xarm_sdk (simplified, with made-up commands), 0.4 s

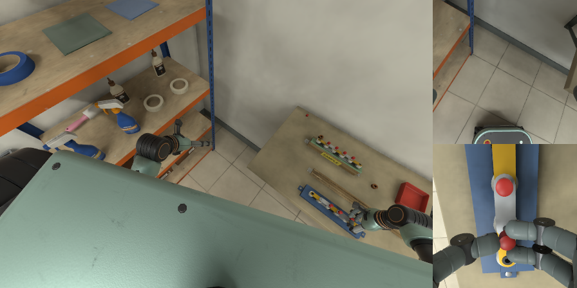R 308 -534 911, 3 1 -100, 91 -42 2, 4, tips 0 -12 129, 12 9 131, -12 8 130. L 393 204 1095, 60 -17 -78, -2 -98 20, 126, tips 0 75 145, 12 -74 147, -12 -74 147. Base. Camera 112 17 1687, 44 13 -89, 29 -96 0
right.set_servo_cartesian([307.7, -533.5, 911.3, 178.8, -1.1, 65.4])
right.set_gripper_position(24)
right.move_thumb(0.0, -12.1, 129.3)
right.move_index(11.5, 8.7, 130.8)
right.move_middle(-11.5, 8.5, 130.1)
left.set_servo_cartesian([393.0, 203.5, 1095.0, 165.7, -36.2, 7.5])
left.set_gripper_position(850)
left.move_thumb(0.0, 75.1, 145.4)
left.move_index(11.5, -74.1, 146.5)
left.move_middle(-11.5, -74.1, 146.5)
base.move(0.0, 0.0, 0.0)

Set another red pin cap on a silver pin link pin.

right.set_servo_cartesian([307.7, -532.8, 902.5, 178.8, -1.2, 65.4])
right.set_gripper_position(0)
right.move_thumb(0.0, -9.4, 127.8)
right.move_index(11.5, 6.2, 129.6)
right.move_middle(-11.5, 5.8, 128.6)
left.set_servo_cartesian([392.8, 203.4, 1095.1, 165.5, -36.2, 7.6])
base.move(0.1, 0.1, 0.0)
